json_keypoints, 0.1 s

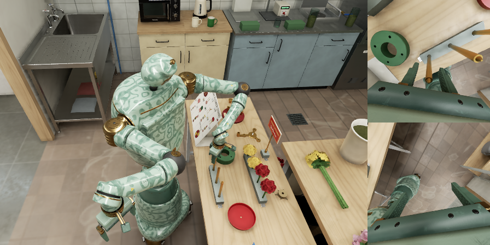R 332 -485 1242, 0 0 -100, 0 -100 0, 110. L 320 187 946, -1 1 -100, 6 -100 -1, 50. Base. Camera 736 -646 2118, -45 56 -70, 77 64 2
{"right": {"points": [332.7, -484.6, 1361.6, 332.3, -419.7, 1241.5, 332.3, -549.7, 1241.6]}, "left": {"points": [320.5, 185.5, 1066.4, 321.9, 151.7, 946.1, 317.9, 221.6, 946.8]}, "base": [0.0, 0.0, 0.000]}

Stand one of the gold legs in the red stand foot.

{"right": {"points": [332.8, -484.7, 1361.5, 332.5, -419.8, 1241.5, 332.4, -549.8, 1241.6]}, "left": {"points": [320.8, 185.1, 1066.8, 321.0, 171.2, 946.7, 319.3, 201.1, 946.9]}, "base": [0.1, -0.1, 0.000]}
